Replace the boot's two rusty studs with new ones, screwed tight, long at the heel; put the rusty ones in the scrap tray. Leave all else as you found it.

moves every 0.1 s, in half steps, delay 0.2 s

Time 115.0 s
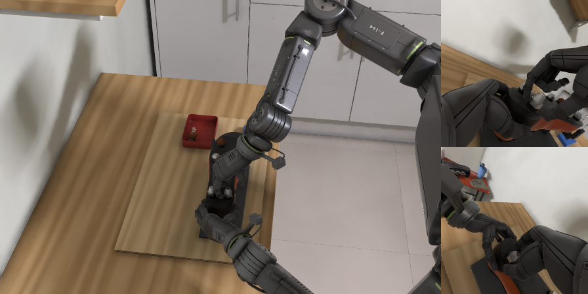C542 R503741473501600501411502453016t512520605i513559605m506537562r492534555l482532550e558660541 L498751472513526596599500487059t513495604i517423606m503424605r490426602l477427592e573749380

R496496498498412502500e505590532
R500498500498404500500e501622528
R502498502498392500500
R504498502496378500500
R504496498496374500500t501502499
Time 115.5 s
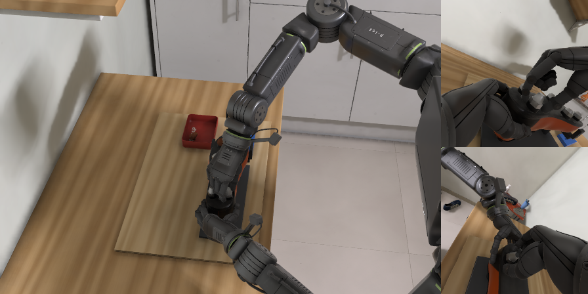C542 R502741473500600502460502408015t512520605i513559605m506537562r492534555l482532550e558676545 L498751472513526596599500487059t513495604i517423606m503424605r490426602l477427592e573750380

R504498496496386500500t501507498i500496499e451538428
R504498496498414500500t500503500i499500500 Lt500470495i500517500m501510499r500505500
R502498496500450500500t500503500i500497500
R502500498502494500500t500497501i500498501
R502500500502538500500i500497500
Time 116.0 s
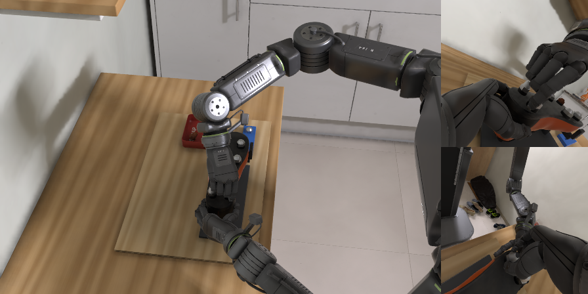C542 R502740473501600499538499407011t513524604i513557605m506537562r492534555l482532550e551684534 L498751472513526596599500487059t513495604i517423606m503424605r489426602l477427592e573749380

R502500502502578502500i500496500e532482553
R504498502502610502500t500505499i500496499
R504498502500622502500t501513497i502490497m500500498r500500498l500501499
R504498500498618502500t502519494i503484494m500500497l501500498e532436539
R502498500498610502500t502517494i503482493r500500497
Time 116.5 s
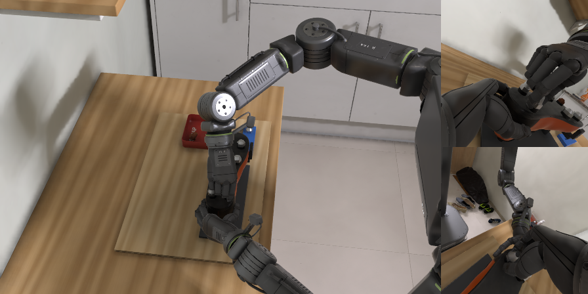C542 R502741473500600502496502400009t513524604i513554605m506537562r492534555l482532550e557680543 L498751472513526596599500487059t513495604i517423606m504424605r489426602l477427592e573749380

R502498500498602502500t501515495m500500497l501500498e508432500
R504498498498598500500r500500498l501500498e506480504
R502498500498600502500m500500497r499500498
R500498502500612502500t503514495r499500498l500500498
R498498502500626504500m500500497r500500498l500500498 Lt499470495
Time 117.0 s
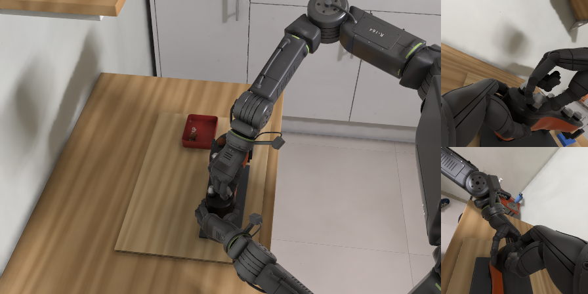C542 R503741473502600501426502433004t512528603i514552604m506537558r492534552l483533547e560671546 L498751472513526596599500487059t513495604i517423606m503424605r489426602l477427592e573749380

R498498500500636504500e452508438
R498498500502640504500i501485494m500500498r500501498l500501498e440466403
R500500502502640502500t501515495i501485495m500500498e437428371
R502500504504640500500e446412352
R504498506504640500500e460412340
